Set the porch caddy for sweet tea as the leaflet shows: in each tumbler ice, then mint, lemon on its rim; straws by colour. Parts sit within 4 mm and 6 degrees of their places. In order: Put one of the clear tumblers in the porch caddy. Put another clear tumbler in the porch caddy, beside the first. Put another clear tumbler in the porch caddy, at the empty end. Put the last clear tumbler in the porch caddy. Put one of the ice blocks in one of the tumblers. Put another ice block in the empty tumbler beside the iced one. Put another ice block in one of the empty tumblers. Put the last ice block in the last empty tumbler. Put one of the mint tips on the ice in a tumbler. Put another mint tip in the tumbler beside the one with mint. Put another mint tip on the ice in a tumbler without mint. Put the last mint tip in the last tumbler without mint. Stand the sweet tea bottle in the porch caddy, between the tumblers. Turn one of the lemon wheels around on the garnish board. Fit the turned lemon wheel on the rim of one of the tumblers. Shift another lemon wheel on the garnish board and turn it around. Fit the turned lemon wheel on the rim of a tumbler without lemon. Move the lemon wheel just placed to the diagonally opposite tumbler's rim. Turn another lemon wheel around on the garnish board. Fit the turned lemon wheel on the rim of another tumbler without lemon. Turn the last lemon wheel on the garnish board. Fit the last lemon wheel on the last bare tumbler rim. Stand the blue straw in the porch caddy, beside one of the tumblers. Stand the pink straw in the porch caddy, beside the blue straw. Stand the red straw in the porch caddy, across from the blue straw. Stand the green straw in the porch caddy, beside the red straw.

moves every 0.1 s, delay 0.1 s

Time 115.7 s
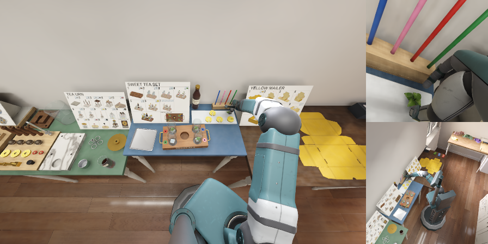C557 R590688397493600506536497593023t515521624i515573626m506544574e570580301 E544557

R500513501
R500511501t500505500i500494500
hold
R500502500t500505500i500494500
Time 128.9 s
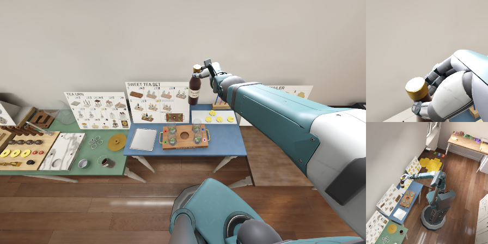C557 R515586366432550554562499579022t514527624i521564625m504565626e549531234 E544557

R483545465499495500500
R484553471500495500500
R487558478500496500500t504520495m501492497
R489561483499497500500
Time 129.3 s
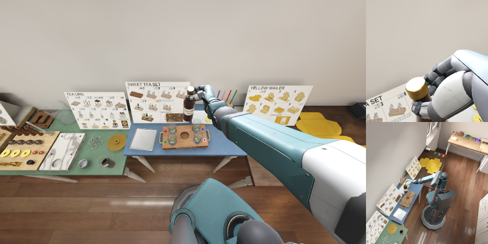C557 R508604351428550549556500583022t515527624i521564625m504564626e550531231 E544557

R491560487499497500500
R493556490
R496547493
R498535495500499500500
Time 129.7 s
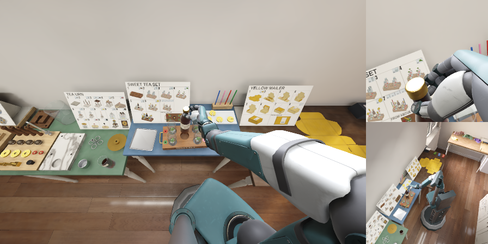C557 R504632345426551545552500585022t515527625i521564625m504564626e543536252 E544557

R499520497
hold
hold
hold
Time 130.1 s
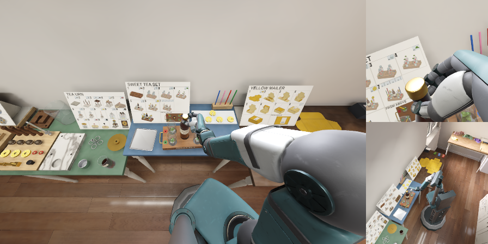C557 R504640344426550545552500585022t515527625i521564625m504564626e541538257 E544557

hold
R501499500
R501500499
R501501498
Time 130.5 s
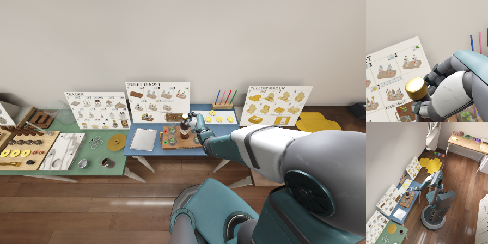C557 R504640344426551545552500585022t515527625i521564625m504564626e541538257 E544557

R501501498
R501500498
R501500498
R501500498
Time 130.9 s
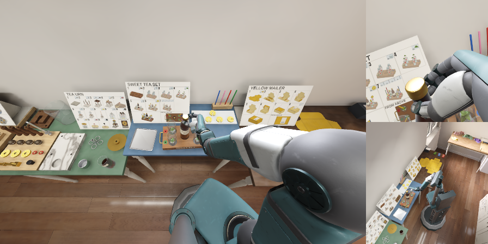C557 R504641344426551545552500585022t515527625i521564625m504564626e541538258 E544557

R501501498
R501501499
R501501499
R501501499500500501500
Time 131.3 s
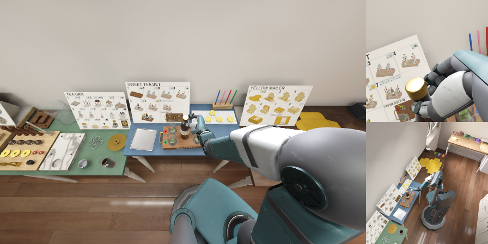C557 R504642343426551545552500585022t515527625i521564625m504564626e541538258 E544557

R501502499
R500502500
R500502500
R500503499
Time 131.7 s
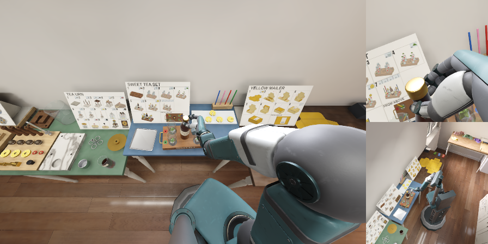C557 R504643343426550545552500585022t515527625i521564625m504564626e540539260 E544557

R501504499
R501504499
R500504500
R500504499
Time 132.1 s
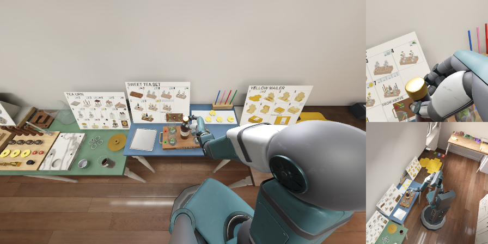C557 R504645343426550545552500585022t515527625i521564625m504564626e540540262 E544557

R500504499
R501505499
R501505500
R500503500
